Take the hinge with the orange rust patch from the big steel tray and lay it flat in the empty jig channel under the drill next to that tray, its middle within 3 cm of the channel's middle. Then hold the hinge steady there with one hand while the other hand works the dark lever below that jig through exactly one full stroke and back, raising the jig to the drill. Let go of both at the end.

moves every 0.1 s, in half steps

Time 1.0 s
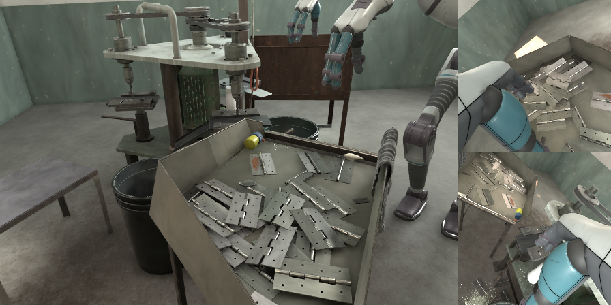C528 R568549578499600500431500428119t521486652i530630654m506630655e637407649 L563550433500600500569500573119t522514652i530370654m506370654e683533414

hold
Lt508495502i500496499m500499500
Lt545468501i502482492m500489498
Lt572431484i504470484m500472494
Lt565400459i506463475m500451479
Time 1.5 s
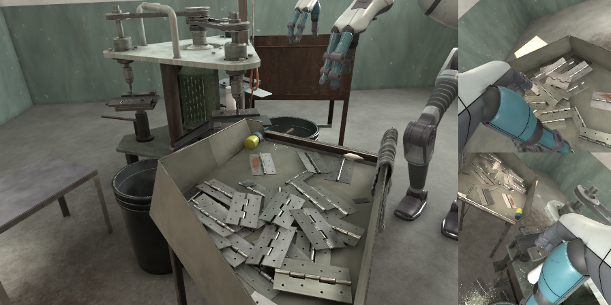C528 R569549578499600500431500428119t521486652i530630654m506630655e637407649 L563550433500600500569500573110t564486653i532354647m506358653e683533414

Lt517392442i506469474m501454475
Lt481420453m501477485
Lt476460476i501495495m500489490
Lt485488495i500503503m500498498
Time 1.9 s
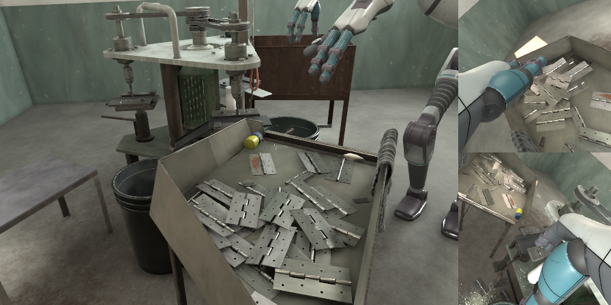C528 R568549578499600500431500428119t521486652i530630654m506630655e637407649 L563550433500600500569500573037t581378595i537324622m506316631e683533414

Lt495505508i501511511m500533520
Lt489514517i503518516m500603519
Lt480521519i503529521m501632470
Lt472522514i502527516m501598433
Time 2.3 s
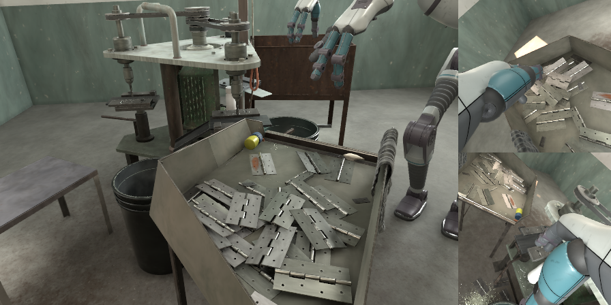C528 R568549578499600500431500428119t521486652i530630654m506630655e637407649 L563550433500600500569500573000t567388611i540344639m506412648e683533414

Lt478513507
Lt488508503i500509503
Li500504502m500501491
Lt499503501i500502501m500499493
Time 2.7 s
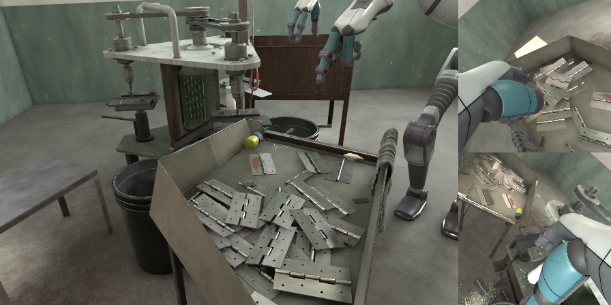C528 R568549578499600500431500428119t521486652i530630654m506630655e637407649 L563550433500600500569500573000t545402617i540363649m507452586e683533414

Ri499500500m500498500 Lt500502500
Ri497500500m500476498
Ri494500500m501446482 Lt499501499
Ri493500499m502433454
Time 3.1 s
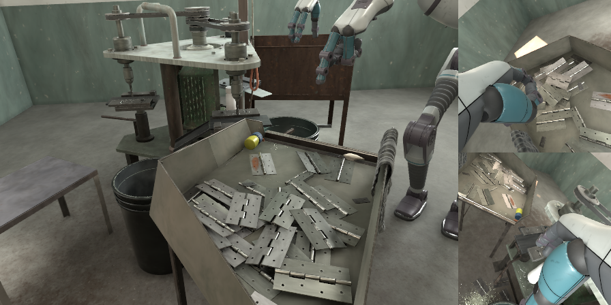C528 R568549578499600500431500428110t521486652i527630653m506604651e637407649 L563550433500600500569500573000t545404617i540364649m507450580e683533414

Rm502450448
Rm502477462
Rm501494484
Rm501498492
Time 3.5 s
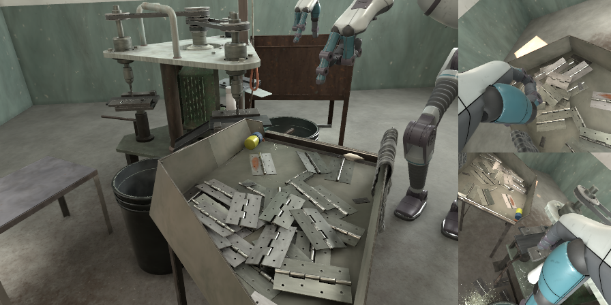C528 R568549578499600500431500428083t521486652i522625654m508555599e637407649 L563550433500600500569500573000t544404617i540364649m507450580e683533414

Ri499499500m500500494
R495504487t500503501i499496500 L510496492500506500500
R488508467t500507501i499493500 L525488477500516500500
R479512445t500510501i500493499 L539480461500526500500
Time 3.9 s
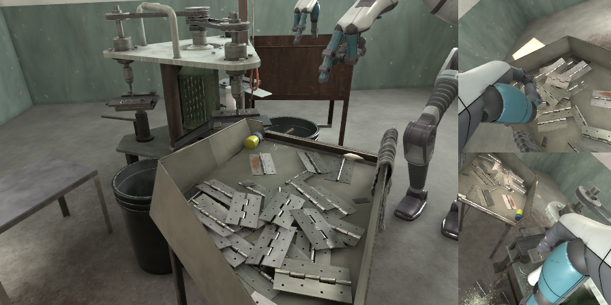C528 R567549575500600500431500428077t522489653i521619656m508555593e633408648 L565549431500600500572500569000t544404617i540364649m507450580e687533411

R472516427t500511501i500493499 L549474451500534500500
R471518425t500510500i500493499 L549474449502536500500e571490453
R473518431t500511500i500492500 L546476454502532500500e565488460
R483512454t500511500i500490497 L533482470502522500500
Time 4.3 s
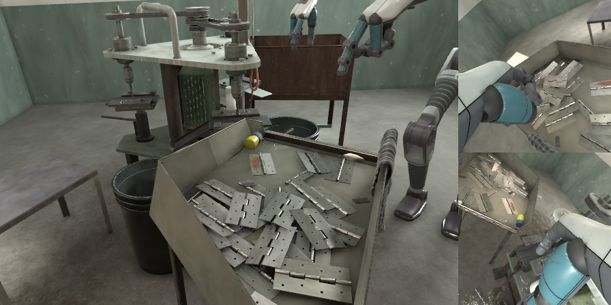C528 R561553559500600501431501428059t522503653i521609655m508555593e617411640 L575543421500600499587500549000t544405617i540364649m507450580e701531402

R494504480t500510499i501489491
Rt500510493i502489485 L502498498
Rt501511487i503491484
Rt502510483i502491489
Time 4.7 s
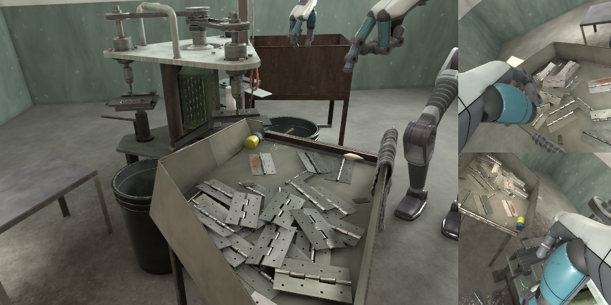C528 R560554557500600500431500428037t522517647i524594640m508555593e614412640 L577542420500600500589500545000t544405617i540364649m507450580e703531401

R500500500t502506487i502491495 L500500500
Rt501506492i501490499
Rt500508496i500495500
R498502500t500510498i501495500
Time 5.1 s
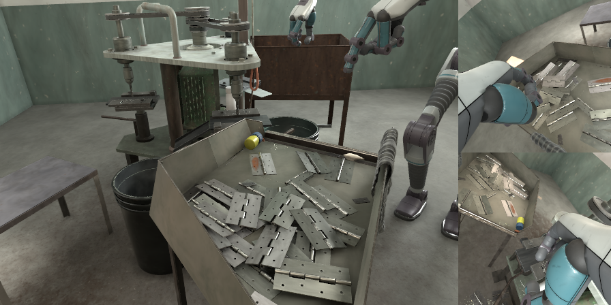C528 R560554557499600500431500428023t524526634i525583635m508555593e615412640 L577542420500600500589500545000t544405617i540364649m507450580e703531401

R495504497500500502500t500508499i500496500
R493506494t500503500
R491506492498500502500t500501500
R492508490497498504500t500501500
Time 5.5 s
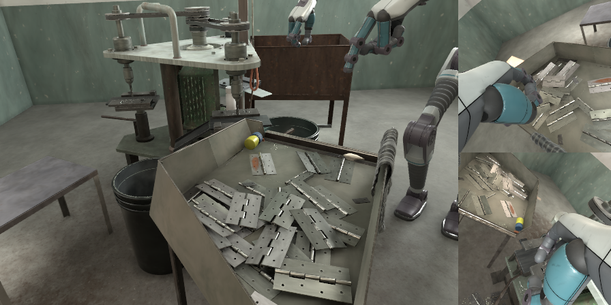C528 R559555555498600499431498428014t524533633i526580635m508554593e613415641 L577542420500600500589500545000t544405617i540364649m507450580e703531401

R490508490497498504500t500503500
R488510487497500504500t501500500i500499500
R487512485497500505500t501502499i501497499m500500498
R485514483497500505500t500502500i500500499m500500499
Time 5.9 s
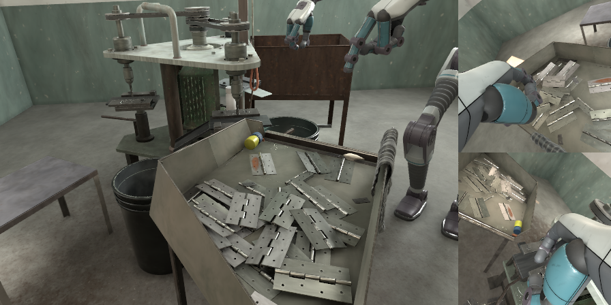C528 R556557552495600497431495427012t524535633i526579635m508554593e609421645 L577542419500600500589500545000t544405617i540364649m507450580e703531401

R484514480497500505500i500501500
R484514478497500505500m500500501e477548522
R482514476494500507500
R481516476494500507500
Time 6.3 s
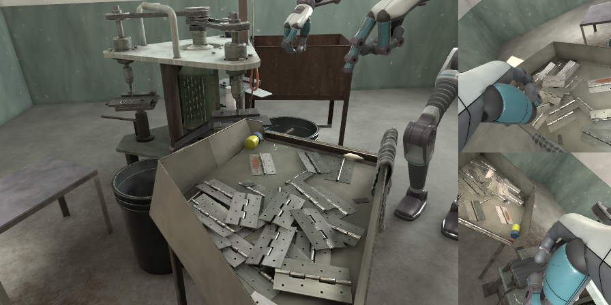C528 R552560548491599494432490428010t524537633i526580635m508554593e604431649 L577542419500600500589500545000t544405617i540364649m507450580e703532401

R481516474494500507500
R479516471496502507500e471564521
R480516469494502507500e473572523
R480518467494502507500e472574519
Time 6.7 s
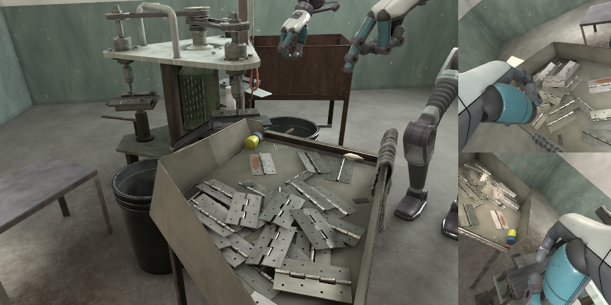C528 R548564541486599491432484429010t524537633i526580635m508554593e598444653 L577542419500600500589500545000t544405617i540364649m507450580e703531401

R481518465494502507500e472578515
R481516463494502509500e473582513
R481516461494504509500e473584511
R481516461494504507500e474588507
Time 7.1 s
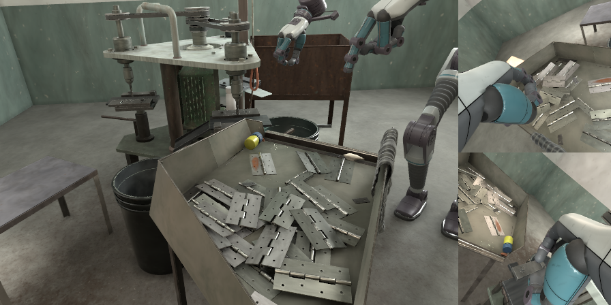C528 R543567533481597488431478431010t524537633i526580635m508554593e592461656 L577542419500600500589500545000t544404617i540364649m507450580e703531401

R482518460494504507500
R482516458494506507500
R484516458493506505500
R484516458495506505500
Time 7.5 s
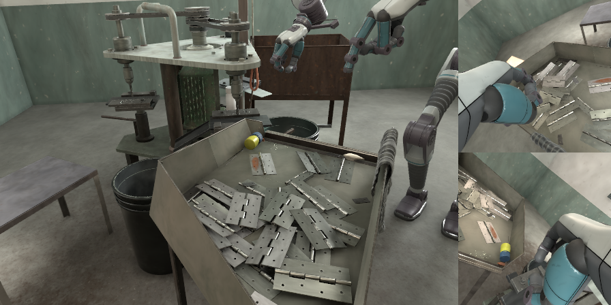C528 R539571524477596484430472435010t524537633i526580635m508554593e586480655 L577542420500600500589500545000t544405617i540364649m507450580e703532401

R487516456495508505500
R488514457495508505500
R489514455495508505500
R491514455495508503500
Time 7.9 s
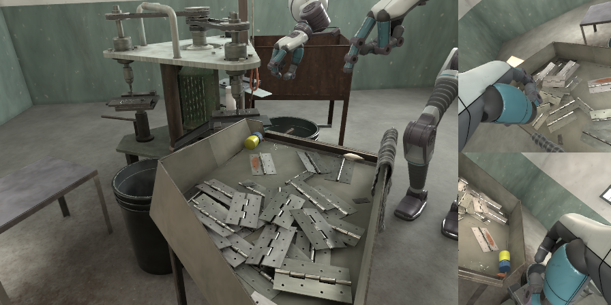C528 R536575514473595483427468440010t524537633i526580635m508554593e582502652 L577542420500600500589500545000t544405617i540364649m507450580e703532401

R495514456495508503500e490588469 L500500500
R497512456496508501500e491582465
R497512456498508502500e494586462
R499514457498508500500e496586458
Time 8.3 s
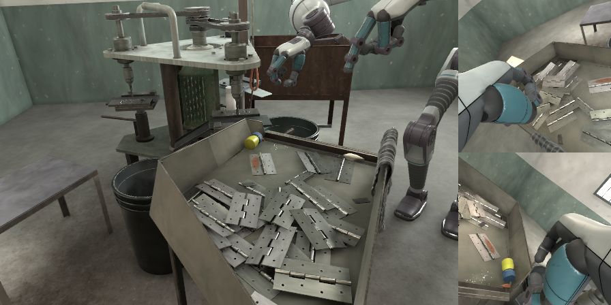C528 R535578504471594482424466445010t524537633i526580635m508554593e581522644 L577542420500600500589500545000t544405617i540364649m507450580e703532401

R501512457498508500500e501584457
R505512458498508498500e503584456
R506512460498508498500e505580454
R508512459498508498500e506574450
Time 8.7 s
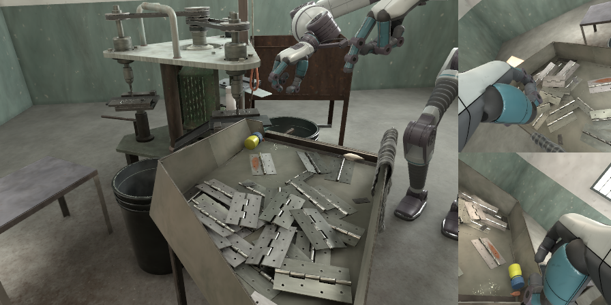C528 R536580495472594482420467450010t524537633i526580635m508554593e581540634 L577542420500600500589500545000t544405617i540364649m507450580e703532401

R510510459498508498500e507570448
R512510462499508496500e509566449
R512510464499506494500e511562447
R514506464499506496500e513558448
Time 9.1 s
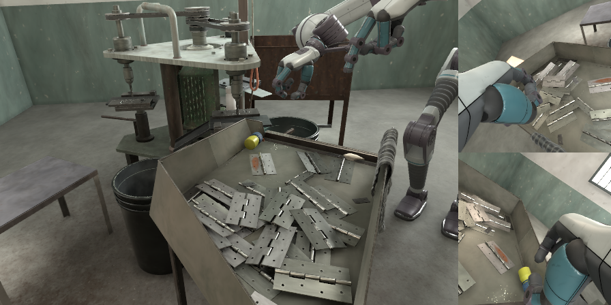C528 R539583487475595483416470455010t524537633i526580635m508554593e583554623 L577542420500600500589500545000t544405617i540364649m507450580e703531401

R515508464501506496500e513556448
R517508467501506494500e515550448
R517508469501504494500e514546450
R516506471501504494500e514542454
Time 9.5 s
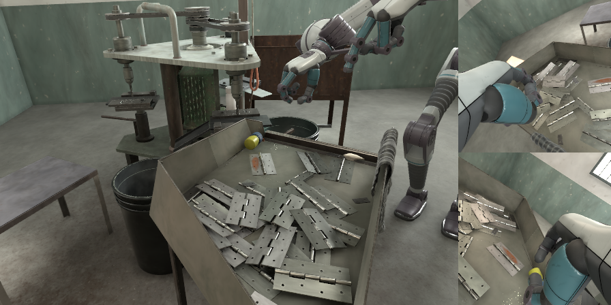C528 R543584479479596484413474458010t524537633i526580635m508554593e586565612 L577542420500600500589500545000t544404617i540364649m507450580e703531401

R516506473501504494500e516538454
R515504475501504494500e515532458
R517504475501504494500e514530460
R517504477501502496500e514528464
